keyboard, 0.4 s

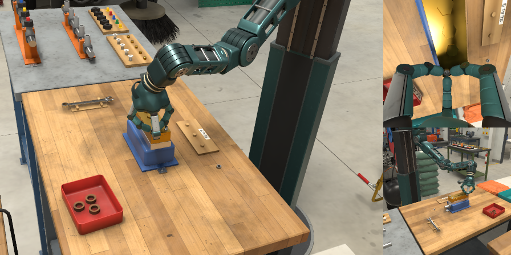R -40 692 1005, 12 99 8, 95 -9 -29, 15, tips 0 -17 136, 14 8 136, -13 8 136. Base. Camera 807, 5 55 83, 100 -9 0

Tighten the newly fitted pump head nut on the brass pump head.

> a1 i1 q14 j1 thumb 0 1 0 middle -1 1 0
